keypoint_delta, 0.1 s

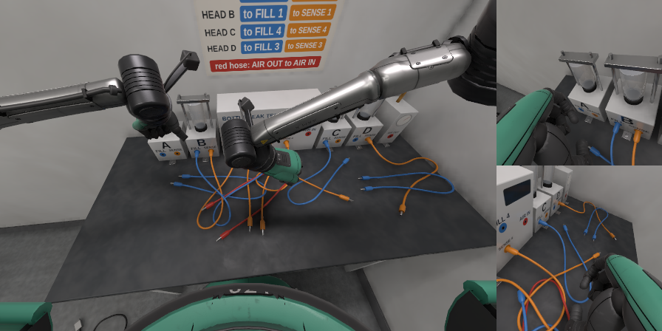R 83 376 285, -2 95 31, 100 0 6, 13, tips 17 27 106, 17 67 108, 7 43 74, -10 40 66, -21 39 59. L -193 303 351, 16 96 22, 82 0 -57, 14, tips 17 -27 107, 17 -67 108, 6 -44 74, -10 -40 66, -21 -39 59. Base. Head 0 47. Camera 1351, 0 78 63, 100 0 0

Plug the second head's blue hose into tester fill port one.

R501500500495500500504500500i500500500m500500500r500500500l501501500 L501500500504500497496500503t500501500i500500500m500500500r500500500l500500500 B501500516
